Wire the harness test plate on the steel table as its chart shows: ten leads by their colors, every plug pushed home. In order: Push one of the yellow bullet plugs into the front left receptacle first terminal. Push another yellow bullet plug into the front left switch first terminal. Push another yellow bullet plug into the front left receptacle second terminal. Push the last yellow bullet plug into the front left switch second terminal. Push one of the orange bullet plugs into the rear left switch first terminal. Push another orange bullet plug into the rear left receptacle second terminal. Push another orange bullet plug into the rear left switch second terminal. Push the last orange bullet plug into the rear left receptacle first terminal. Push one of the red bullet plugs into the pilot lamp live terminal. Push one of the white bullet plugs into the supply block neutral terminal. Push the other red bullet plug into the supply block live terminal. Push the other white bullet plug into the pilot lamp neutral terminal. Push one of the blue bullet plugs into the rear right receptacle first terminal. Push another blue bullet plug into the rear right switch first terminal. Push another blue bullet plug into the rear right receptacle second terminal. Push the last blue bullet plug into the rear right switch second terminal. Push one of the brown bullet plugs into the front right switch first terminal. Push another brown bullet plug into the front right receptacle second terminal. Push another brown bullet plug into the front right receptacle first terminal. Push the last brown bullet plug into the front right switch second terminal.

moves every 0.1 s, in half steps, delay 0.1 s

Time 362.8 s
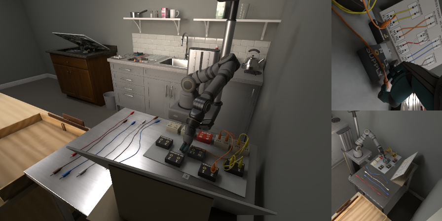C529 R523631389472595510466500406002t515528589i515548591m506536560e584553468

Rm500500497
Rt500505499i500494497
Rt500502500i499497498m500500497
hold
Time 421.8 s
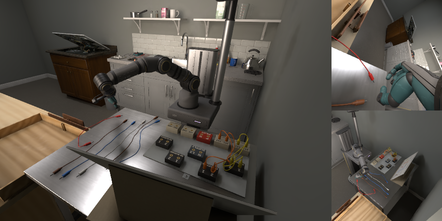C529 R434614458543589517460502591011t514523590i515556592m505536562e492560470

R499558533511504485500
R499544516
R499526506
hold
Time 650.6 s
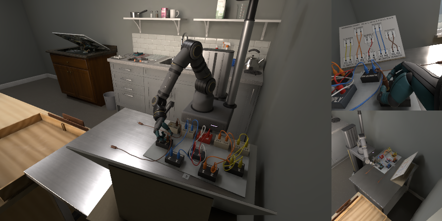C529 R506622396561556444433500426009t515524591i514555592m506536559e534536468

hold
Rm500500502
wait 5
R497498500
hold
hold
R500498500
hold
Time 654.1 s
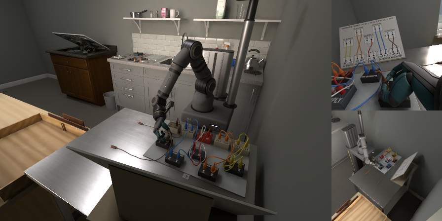C529 R506622396561556444433498426002t515528590i515548592m505538553e534536468

R501508502493500507500
R501508502492500506500
R501510502492500506500
R502512499493500507500
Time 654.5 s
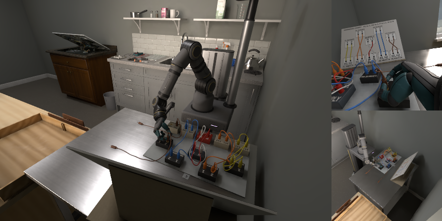C529 R506623397558556441433493426002t517528590i516548592m505538553e533537468

R502512499493500507500
R503512498493500507500
R503512500494500505500
R503514500494500505500
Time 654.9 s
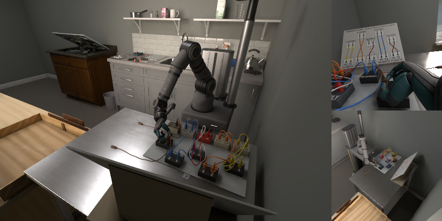C529 R506623397556556439433486427002t519529590i516548592m505538553e532538467

R503514500494500505500
R503516500493500507500
R503516500495500506500t498519489
R503516500
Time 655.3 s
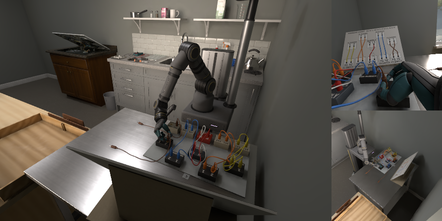C529 R506625397554555436434481427001t520529590i516548592m505538553e530539466

R503514500
hold
R502510499500500500500
Rt496518489i504480486
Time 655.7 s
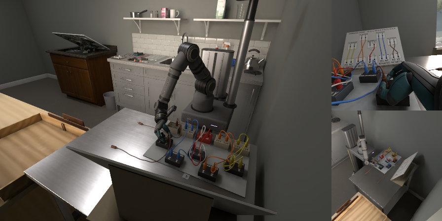C529 R506625397553555436434480428001t520530590i515548592m505538553e530539466

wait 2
R502506499t498510495i502489494
R500500500t500501500i500499500
Rt500499500i500501500
Rt500498500i500502500
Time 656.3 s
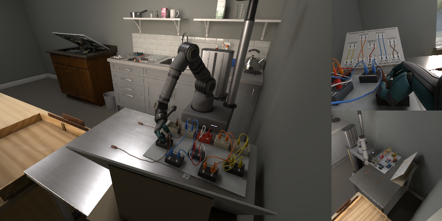C529 R505625397554555436434480428002t520529590i515549592m505538553e530539466

Rt500497500i500502500
Rt500497500i500502500
Rt498494500i499507499m500499503
Rt496496500i498507499m500500505
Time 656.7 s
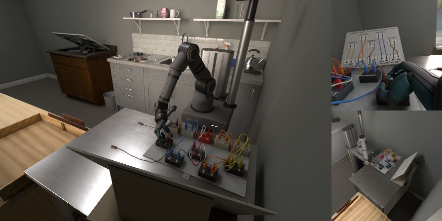C529 R506625397554555436434480428009t519524590i515555592m505538555e530539466

Rt496497500i499504499m500500505
Rt497499500m500500505
Ri500499500m500499504
Rt498500500m500499503
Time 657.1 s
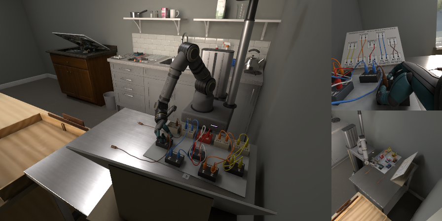C529 R506625397554555436434480428012t516523590i514557591m505537560e530539466

R494490505m500499502
R486472515
R475440528m500500501
R468400538
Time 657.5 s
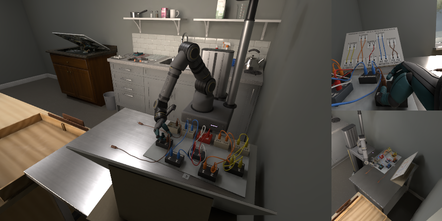C529 R504621398553555436434480428011t514523590i514557591m505536562e532537468

R470380537
R477382526
R489410513
R495446504
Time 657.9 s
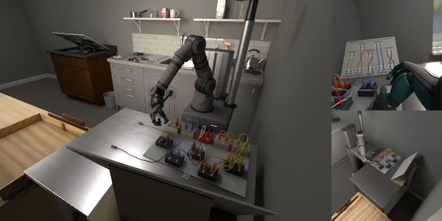C529 R500603403553555436434480428011t514523590i514557591m505536562e541530477

hold
hold
R500498500
hold
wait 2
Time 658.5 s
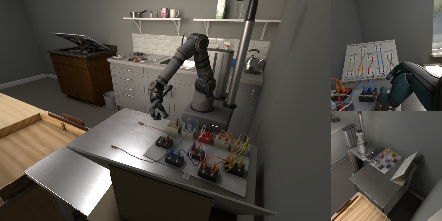C529 R500600403554555436434480428011t514523590i514557591m505536562e543529478

hold
B494507500
B483518500
B471530500
B464537500
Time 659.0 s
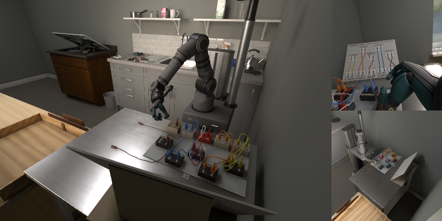C529 R505601405554555436434480427011t514523590i514557591m505536562e551529480

B463539500
B468534500
B477524500
B489512500
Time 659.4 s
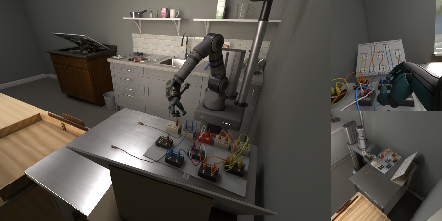C529 R526600411553555436434480428011t514523590i514557591m505536562e569529485

hold
hold
hold
hold
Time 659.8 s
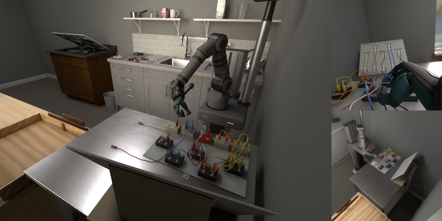C529 R527600411554555436434480428011t514523590i514557591m505536562e570529486

hold
hold
R496494501501500502500
R492486503504500505500
R478474511511500512500
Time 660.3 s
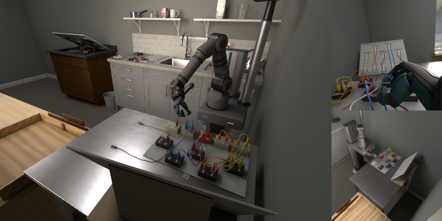C529 R527600411553555436434480427011t514523590i514557591m505536562e570529486

R462468520521500522500
R436470531535502534500
R414478542544502547500
R393484553556502561500
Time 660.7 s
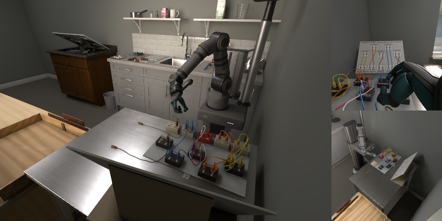C529 R520596415545569444437481425011t514523590i514557591m505536562e573528489

R378490560566502571500
R368490566573502578500
R364494568574504579500
R363498569576504581500
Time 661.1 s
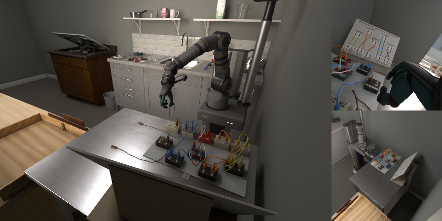C529 R497595427508597478443486419011t514523590i514557591m505536562e574528489

R364506568574504579500
R374524561569502576500
R387548555564500568500
R408578544551500557500
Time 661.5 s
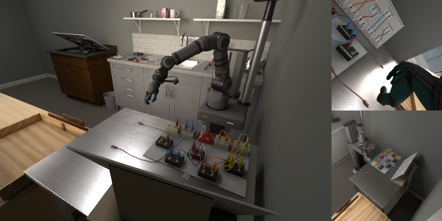C529 R478597437471595512446494416011t514523590i514557591m505536562e571529484

R429602534542500544500
R453614524527500530500
R473610514517500517500
R487588509509500509500
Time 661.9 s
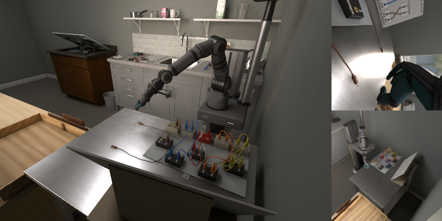C529 R465614443449580532447500415011t514523590i514557591m505536562e564535476

R495562504
R500536503
hold
R502506499
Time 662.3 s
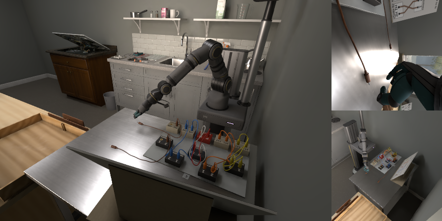C529 R464621444448579533447500415011t514523590i514557591m505536562e560537474

hold
hold
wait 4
R504512499500502500500
R508524497
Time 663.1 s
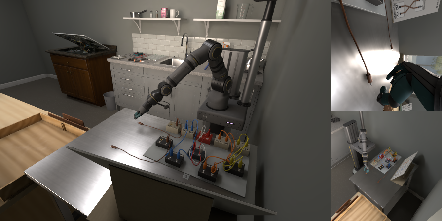C529 R464622444448579533446500416011t514523590i514557591m505536562e560537474

R512542496500504500500
R512552496500504500500
R510552497
R506542498t500502500i500497500
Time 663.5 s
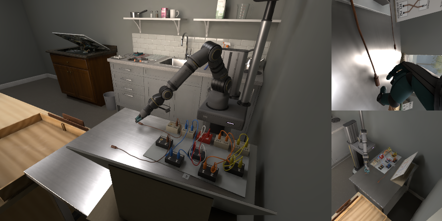C529 R466629443449579534445500417011t514523590i514557591m505536562e559540471

R502528499t501505500i501495500
R499518498
Ri500495500
R500504500i500495500
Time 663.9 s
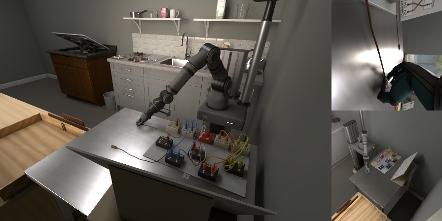C529 R467633443449579534445500417004t515527590i515551591m505536562e557541470

Rt500501500
Rt500502500i501495500
Rt500500499i500497499
Rt501506496i502492495m500500498
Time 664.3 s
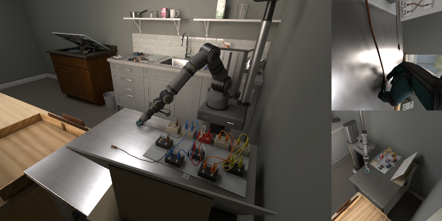C529 R467633443449579534445500417003t514527590i515549592m505536562e557541470

Rt502512493i503488492m500500497
Rt502513493i503488492
Rt502514493i503486493m500500497
hold
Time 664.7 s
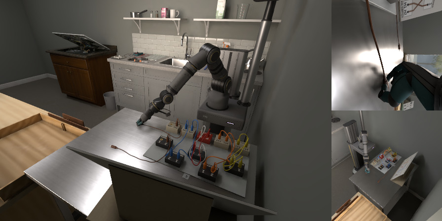C529 R467633443449579534445500417002t515528590i515548591m505537559e557541470

Rm500500497
hold
R498496501
R498482501t502515492m500500498
R498452501
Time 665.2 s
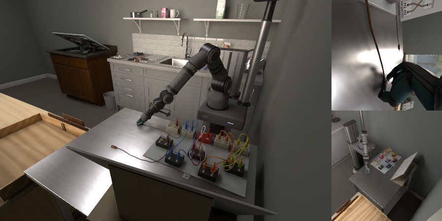C529 R467632443449579534445500417002t515528590i515548592m505537556e558541470

R500412500t501511495i502490494m500500498
R503374498499500498500t500506497i501494496m500500498
R505342494496500495500m500501498
R509334486492500486500t501507496
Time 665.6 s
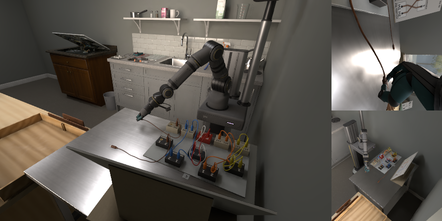C529 R467619443449579534445500417002t515528590i515548592m505537554e566535473

R517346476484500474500t501509495i502492495
R526380461475500459500t501510495i502491494
R537418446466498443500t501512494i502489493e488500514
R547452432457496427500t501513493i502488492e464514499
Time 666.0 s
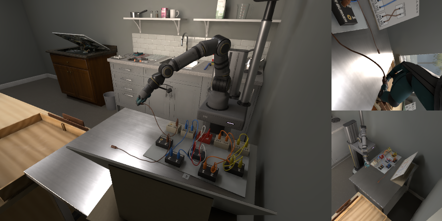C529 R471595438465591524445501417002t515528590i516548591m505538553e570532477

R555476419449494416500t502514492i502487491e445528488
R559490411443492408500e429538484
R559498408441492404500
R562502408440494403500
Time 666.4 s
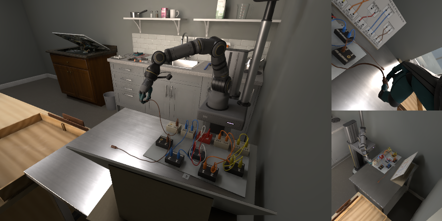C529 R480592425504600501448503415002t515528590i516548591m505538553e561536475

R562506408440494403500
R558508414443494408500
R554512421449496416500
R544522434456496428500
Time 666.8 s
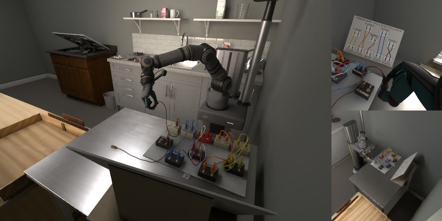C529 R493592409557577471453502412002t516528590i515548591m505538553e549545473

R536538447465498441500
R525562462475498459500
R515588477484500474500t500513493i502488493
R509606489t500508496i502492496
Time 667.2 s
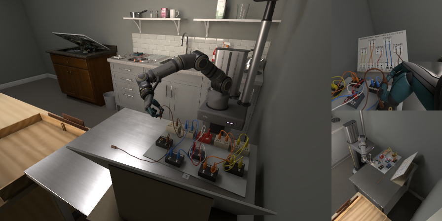C529 R499597401575554462454501411002t516528590i515548591m505538553e543553472

R504610495t500506497i501494497
R502596499t500507497
R502572499t501508496i500492495
R500546500500500500500t501510495i501490494
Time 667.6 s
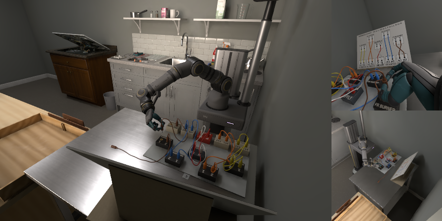C529 R499615400577550460454500411002t515528590i516548592m505538553e539560470

Rt501506497i500494496
hold
hold
Ri501494497
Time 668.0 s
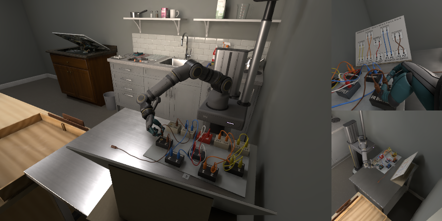C529 R499618400577550460454500411003t515528590i515548591m505538553e538562470

hold
hold
hold
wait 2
R499504498504500509500
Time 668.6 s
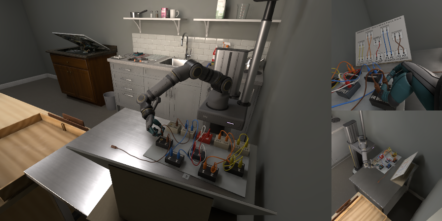C529 R499618400577550460454500411003t515528590i515548591m505538553e538561470

R498508497509500516500
R496512495510500517500
R498512497
R500512500
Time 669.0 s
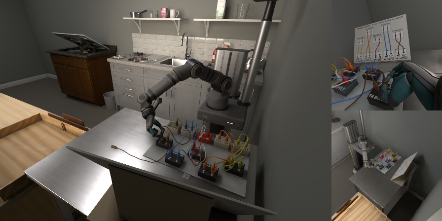C529 R499620400573558463454500411003t515528590i515548591m505538553e539560469

R501510502
hold
R501504502
Rt500507497i501493496
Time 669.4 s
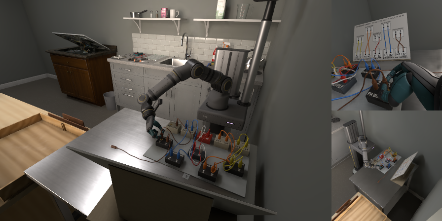C529 R499621400572558463454500411003t515528590i515548591m505538553e539560469

hold
Rt501509496i502492495
Rt501510495i502490494
Rt501512494i502489493
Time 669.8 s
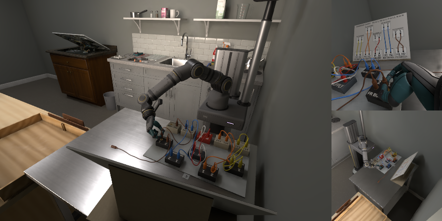C529 R499621400572558463454500411003t515528590i516548591m505538553e539560469

Rt500507497i501493496
Rt500506498i500494497
hold
Rt501507497i501493496
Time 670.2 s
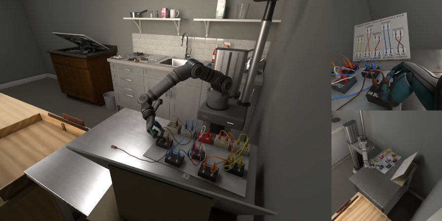C529 R499621400572558463454500411003t515528590i515548592m505538553e539560469

Rt502508496i502492495
Rt501510495i502490494
Rt501507497i501493496
Rt501506498
Rt501508497i501492496
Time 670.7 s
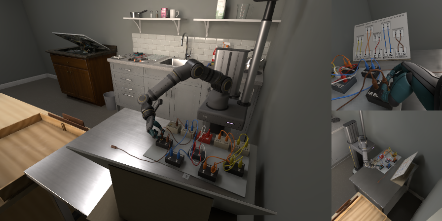C529 R499621400572558463454500411003t515528590i516548591m505538553e539560469

Rt501510496i502491495
Rt501511495i502489494
Rt501512494i502489493
Rt500507497i499493496
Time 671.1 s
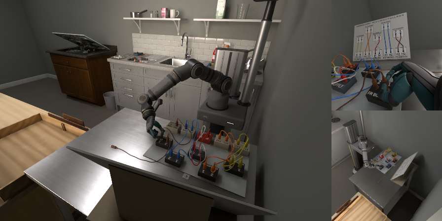C529 R499621400572558463454500411002t516528590i518547592m505538553e539560469

Rt500506497
Rt501507497
Rt501509496i501491495
R498502501t502514493i503487492
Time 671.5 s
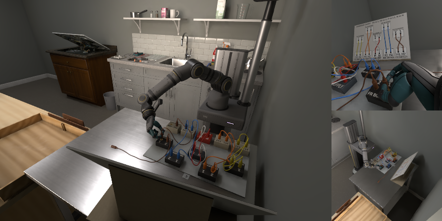C529 R499621400572558463454500411002t515528590i515548592m505538553e539560469

R497506502t502516491i503485490
Rt503518489i504483488
R498508501
R498508501498500501500
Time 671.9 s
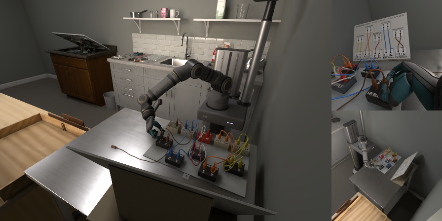C529 R499622400572558463454500411002t516528590i516548591m505538553e539561469

R498510501497500502500
R498510501495500504500
R500508503494500505500
R500510503494500505500e500502497
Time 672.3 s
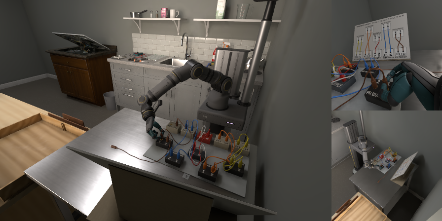C529 R499622400572558462454497411002t517528590i516548591m505538553e539561469

R500510503491500504500
R501510502492500503500
R501512502492500503500
R501512502494500505500
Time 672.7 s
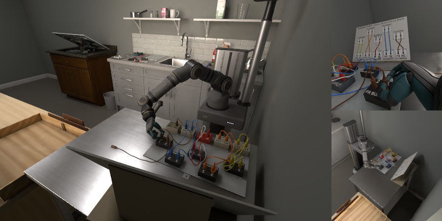C529 R499623400570558459455492411002t518528590i516548591m505538553e539562469

R501514502494500505500
R501514502494500505500
R500514503492502503500t498517489
R500514503492502503500
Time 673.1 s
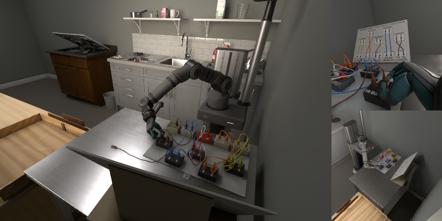C529 R499624400569558456455487412001t519529590i516548591m505538553e538562470

R500516503492500503500
R501518502494500505500
R501518502494500505500
R501514502
